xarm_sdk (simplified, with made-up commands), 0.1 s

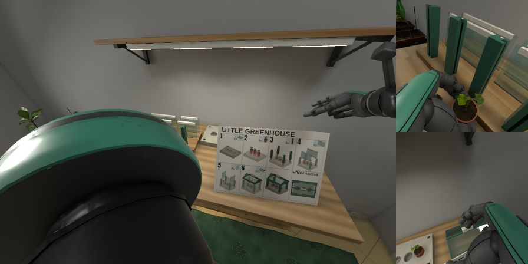R 588 226 369, -12 73 -67, 99 15 -1, 66, tips 15 6 124, 24 87 126, 6 87 125, -10 40 66, -22 39 60. L 197 672 53, 69 22 -69, 31 -95 1, 42, tips 15 -17 125, 24 -73 126, 6 -74 125, -10 -40 66, -22 -39 60. Base. Head 60 35. Camera 64 76 586, 39 70 -60, 86 -51 -4
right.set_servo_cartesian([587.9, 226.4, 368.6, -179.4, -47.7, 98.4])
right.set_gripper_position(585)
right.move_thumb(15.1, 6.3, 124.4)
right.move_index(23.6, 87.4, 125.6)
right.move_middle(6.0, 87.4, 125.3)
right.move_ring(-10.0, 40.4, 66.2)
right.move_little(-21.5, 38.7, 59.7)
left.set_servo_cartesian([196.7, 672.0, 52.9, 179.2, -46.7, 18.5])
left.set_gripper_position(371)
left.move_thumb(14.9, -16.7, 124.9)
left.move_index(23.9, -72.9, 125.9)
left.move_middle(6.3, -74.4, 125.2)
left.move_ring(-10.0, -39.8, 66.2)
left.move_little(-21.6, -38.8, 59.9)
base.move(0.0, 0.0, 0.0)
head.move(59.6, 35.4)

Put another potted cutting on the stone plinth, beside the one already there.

right.set_servo_cartesian([588.0, 226.5, 368.6, -179.4, -47.7, 98.4])
right.set_gripper_position(584)
right.move_thumb(15.2, 6.0, 124.4)
right.move_index(22.8, 87.8, 125.6)
right.move_ring(-10.0, 40.7, 66.3)
right.move_little(-21.3, 38.6, 59.7)
left.set_servo_cartesian([196.7, 672.1, 53.7, 179.2, -46.7, 18.6])
left.set_gripper_position(222)
left.move_thumb(15.9, -29.0, 122.9)
left.move_index(22.9, -68.6, 124.8)
left.move_middle(6.3, -68.2, 123.8)
left.move_ring(-10.0, -39.8, 63.7)
left.move_little(-20.5, -38.8, 57.4)
base.move(0.0, 0.1, 0.0)
head.move(59.5, 35.4)
